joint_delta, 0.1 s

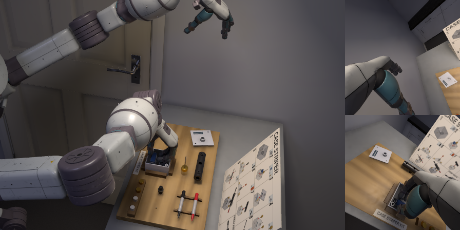R joints 150 27 -111 101 92 -78 93, 744 -5 79, -31 11 -95, 88 -34 -33, 20, tips 21 37 153, 34 78 155, 9 78 155. L joints 150 11 -67 36 53 -105 9, 940 195 477, -16 34 -93, -99 -4 16, 119, tips 21 14 152, 30 -130 154, 6 -130 154. Torso joints 288. Base. Camera 548 -1090 1157, 17 76 -63, 98 -17 6

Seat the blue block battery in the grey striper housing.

R497499496501496505503500t500500500m500500500 L499500500500500501500500t500500500 T501 B500500500
